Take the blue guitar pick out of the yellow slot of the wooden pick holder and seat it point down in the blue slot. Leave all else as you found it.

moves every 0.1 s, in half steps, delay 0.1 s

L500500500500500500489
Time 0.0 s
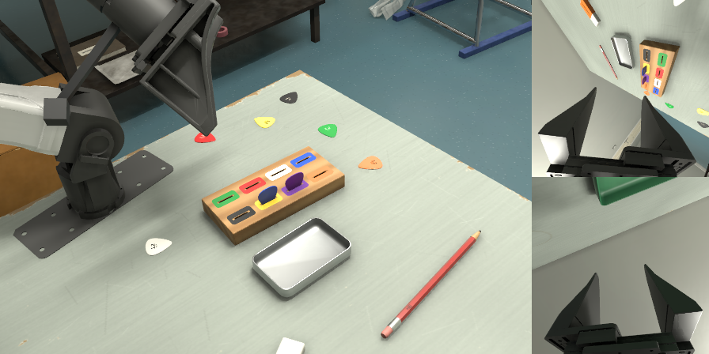C541 R392596231574533442565489576075 L480591378569563464495553585075

L502500501503498503500
L506502502505494510480
L511504506511488517500
L516502508518482521489
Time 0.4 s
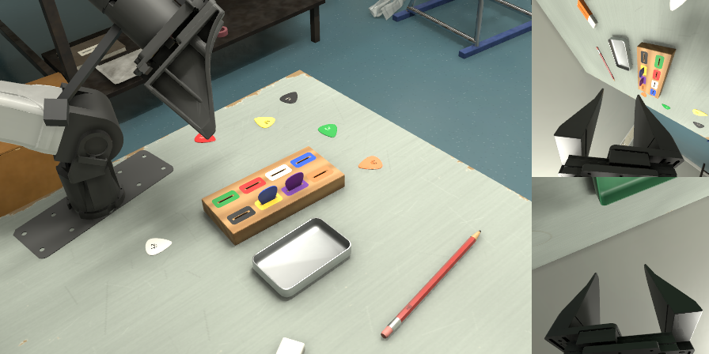C541 R392596231574533442565489576075 L479593378565568467490551585053

L523502508524478521500
L526506510527478520490
L528512510528478517500
L531514509531476513490
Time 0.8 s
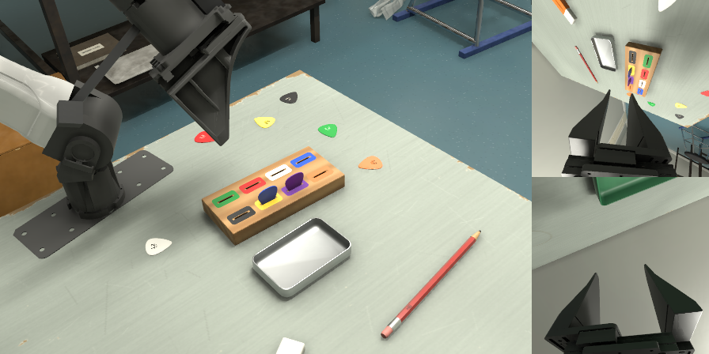C541 R392596231574533442565489576075 L481596379554583486472533590032

L532516505533476510500
L535520502534478506500
L537524498531482503500
L534524495528484499500
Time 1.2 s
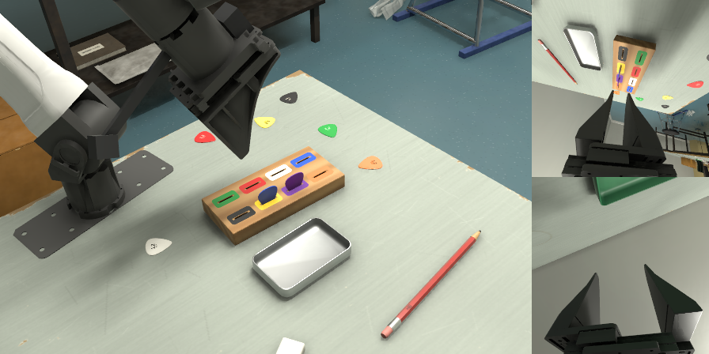C541 R392596231574533442565489576075 L486602381546588514457509590022

L528518493520488497500
L522512493515492495500
L517506493508494495500
hold
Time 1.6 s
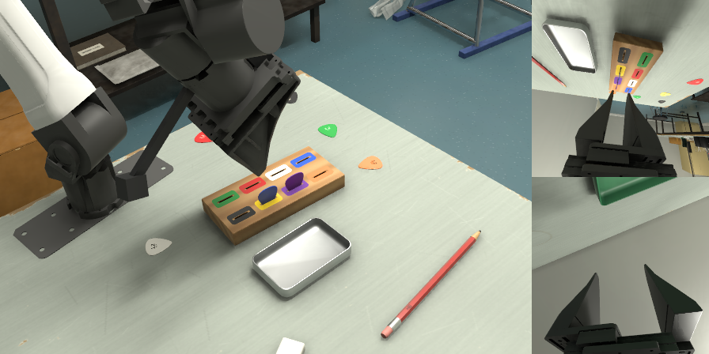C541 R392596231574533442565489576075 L489606380544585529451496587022

L510498497
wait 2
L509506499501500498500
L512520502500500500500
L511536504499500502500
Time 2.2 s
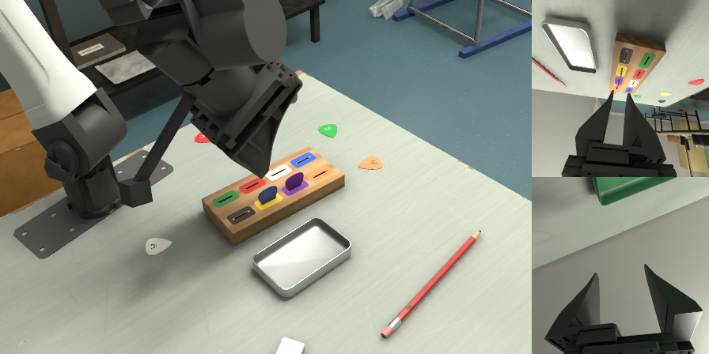C541 R392596231574533442565489576075 L489606380544585530450496586022

L508546507
L504544506
L503536503
L501530503
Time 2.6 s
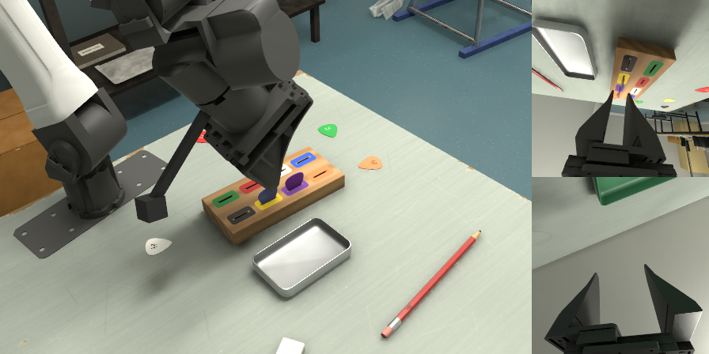C541 R392596231574533442565489576075 L492613381544585530450496586022

L499524502
L497518501
hold
hold
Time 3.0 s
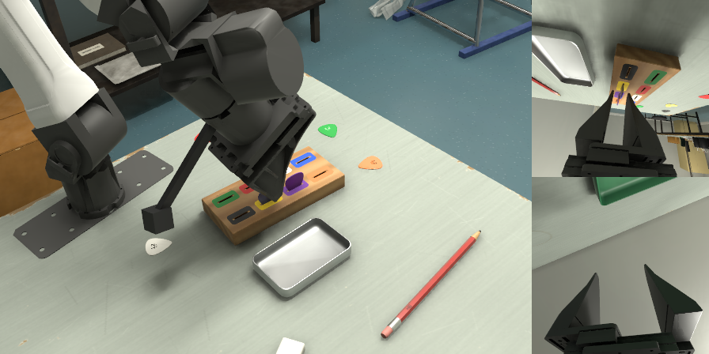C541 R392596231574533442565489576075 L492616381544585530449496586022

hold
L498508499499500502478
hold
hold
hold
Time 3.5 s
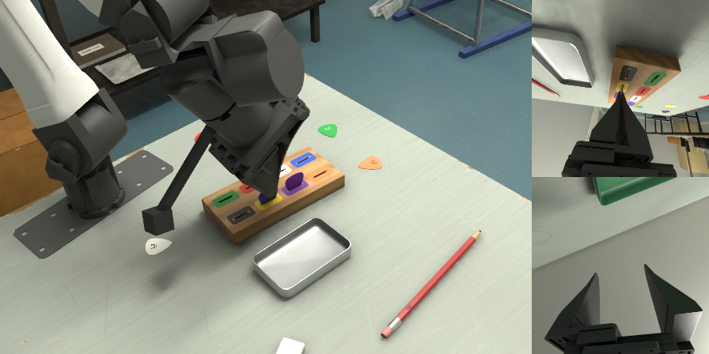C541 R392596231574533442565489576075 L492617381544585530449496586001

L498504499
L499496497
L501486498498500499500
L503476499
L504464499
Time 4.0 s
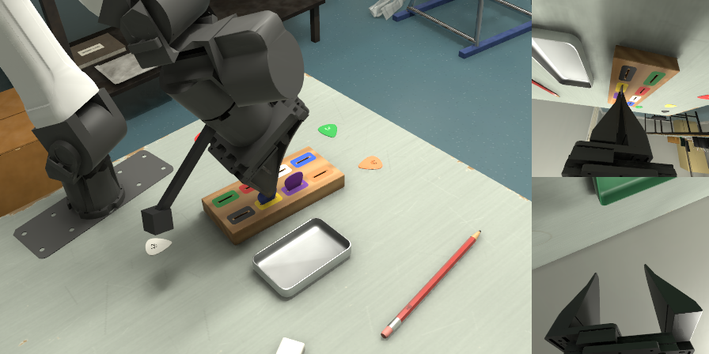C541 R392596231574533442565489576075 L492616382543585530449495586000

L509454510
L519448524499502497500
L536454543497502497500
L547466553497502497500
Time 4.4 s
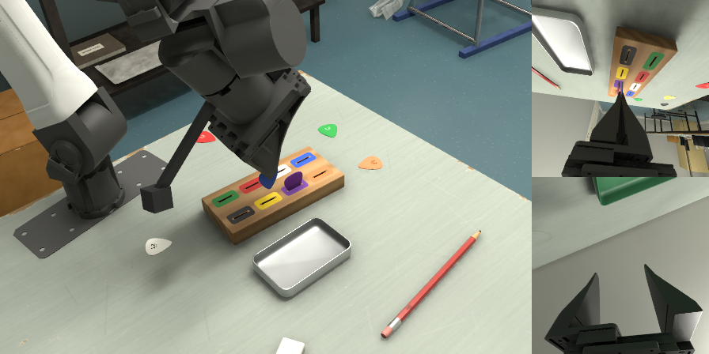C541 R392596231574533442565489576075 L493610384544585530449496586000

L548484560
L544504556
L527526542498500499500
L513540524499500502500
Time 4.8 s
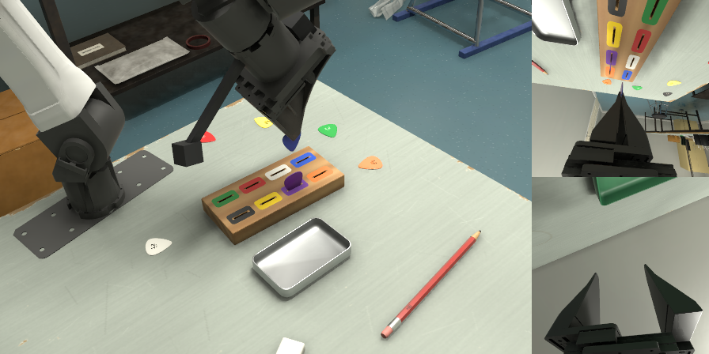C541 R392596231574533442565489576075 L501607395544585529450497586000

L498542512
L494534504
L497520501
hold
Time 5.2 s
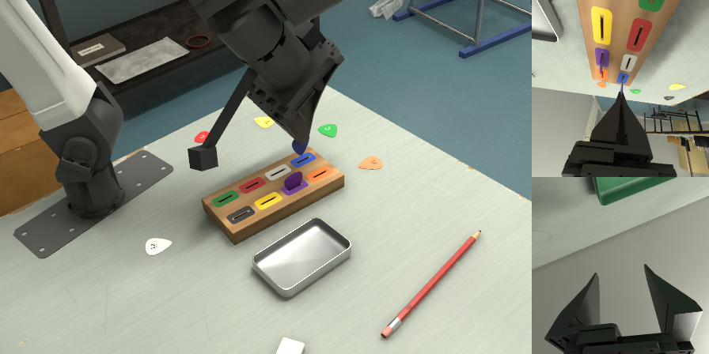C541 R392596231574533442565489576075 L502612398544585529449496586000

hold
hold
L496512501499502502500
L495514502
L496514501
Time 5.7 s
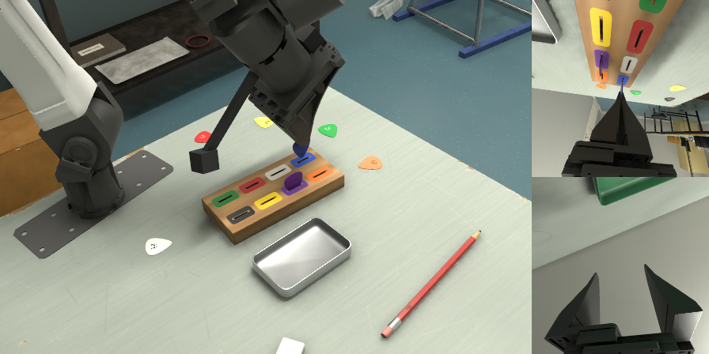C541 R392596231574533442565489576075 L503613398544585530449496586000

L500512500499502502500
L500512500
L500514500
L498518499
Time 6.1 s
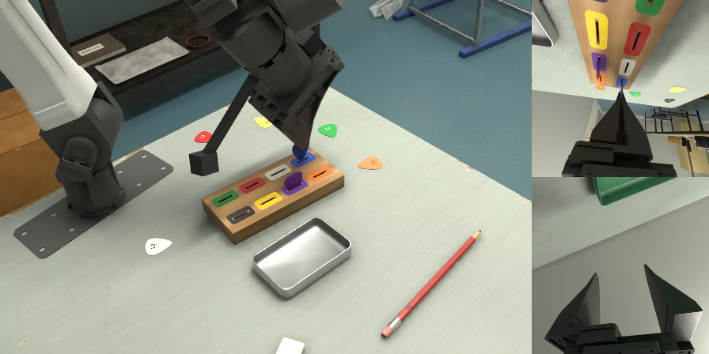C541 R392596231574533442565489576075 L503614399544585529450496586000

L496522499
L496522499
L498520499
hold
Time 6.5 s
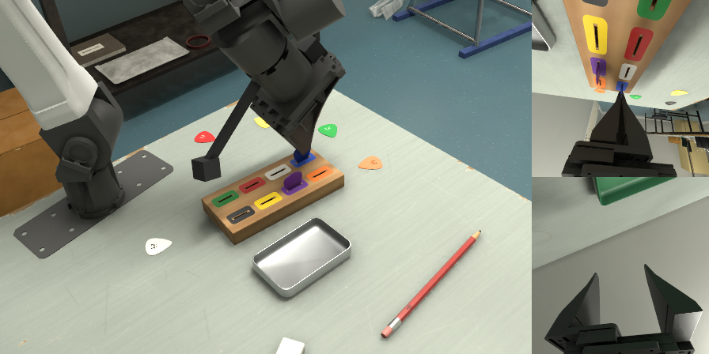C541 R392596231574533442565489576075 L503616399544585529450496586000

hold
L496514499499502502522
hold
hold
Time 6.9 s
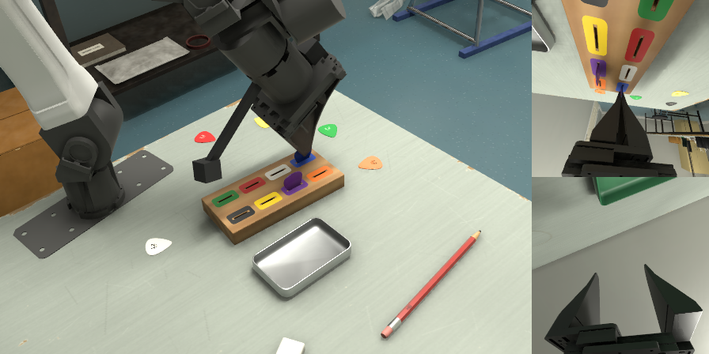C541 R392596231574533442565489576075 L503617399544585529450496587011

L497510501
L498506499
L500494500
L503480499500500500500
L503460497
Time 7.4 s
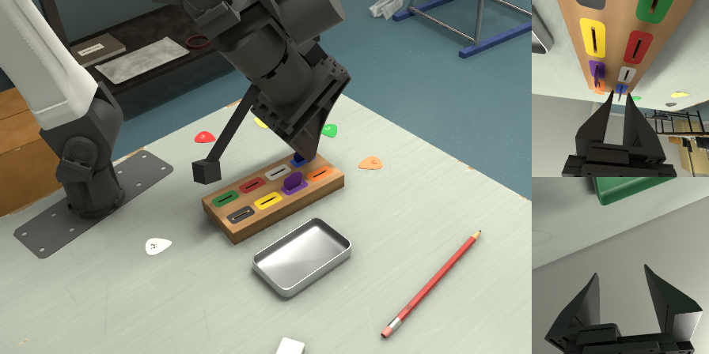C541 R392596231574533442565489576075 L503617399544585529450496587022

L504442495499500496526
L500426494
L493422491500500494540
L485422488501498496527
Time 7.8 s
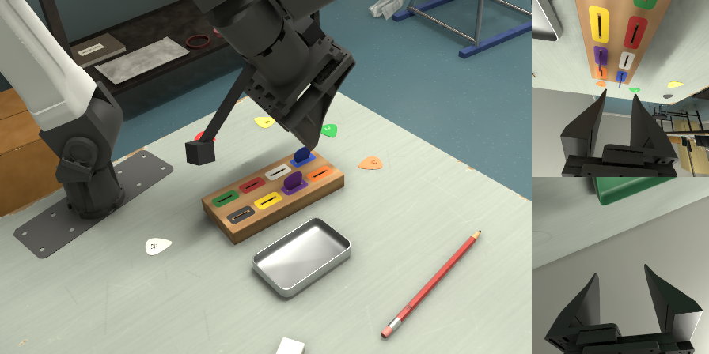C541 R392596231574533442565489576075 L502609398544585529450496587048

L479428486
L483440489
L488456493501500498500
L494472498
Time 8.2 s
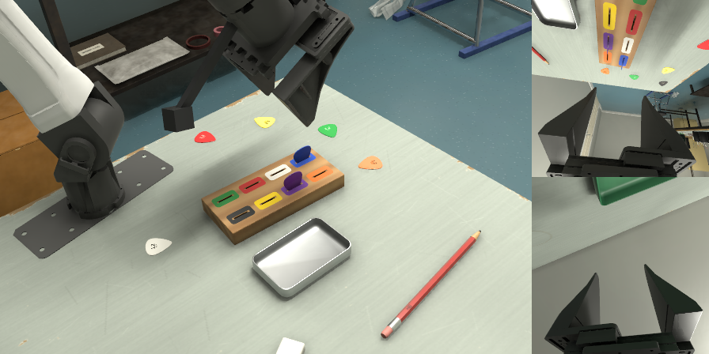C541 R392596231574533442565489576075 L499597396544585529450496587075

hold
hold
hold
hold
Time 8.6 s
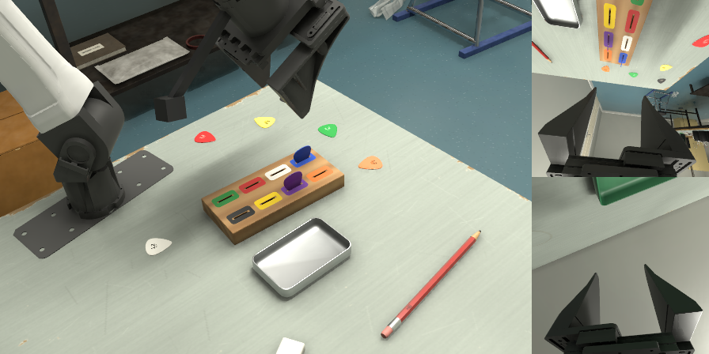C541 R392596231574533442565489576075 L498595395544585529450496587075

hold
hold
hold
hold
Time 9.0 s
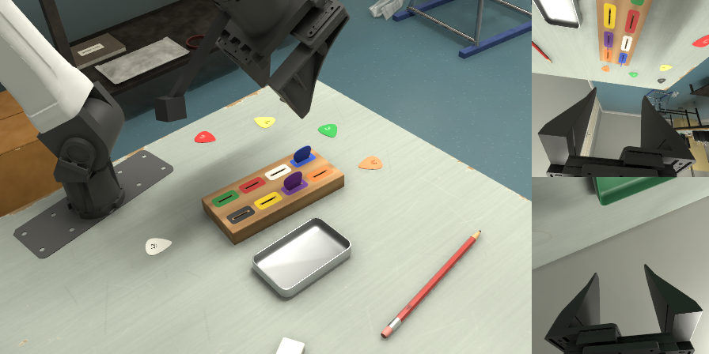C541 R392596231574533442565489576075 L498595395544585529450496587075

hold
hold
hold
hold
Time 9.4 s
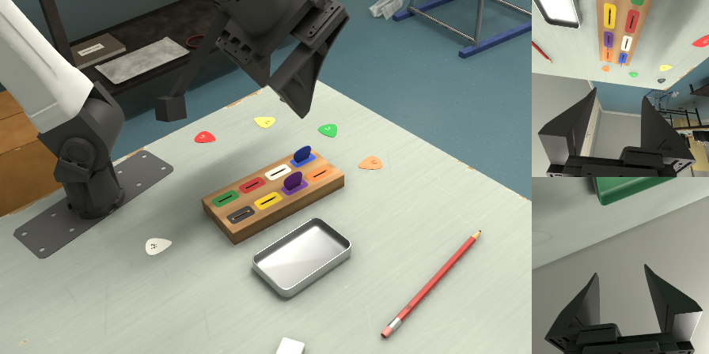C541 R392596231574533442565489576075 L498595395544585529450496587075

done
